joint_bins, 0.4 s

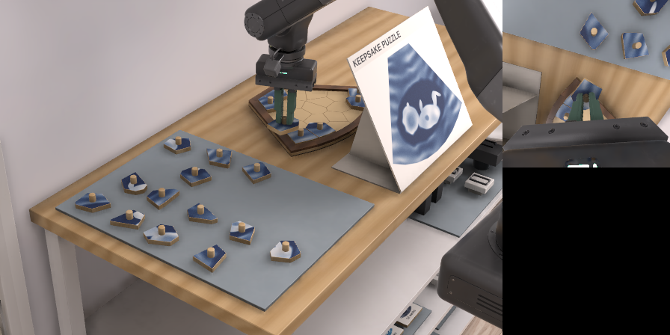R joints -1 52 75 0 52 65, 625 -57 74, -1 1 -100, 90 43 0, 10. Torso joints 456. Base. Camera -273 1090 874, 55 -64 -53, -76 -65 1

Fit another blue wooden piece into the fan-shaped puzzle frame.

148 145 99 128 140 162 1 128 128 128 128
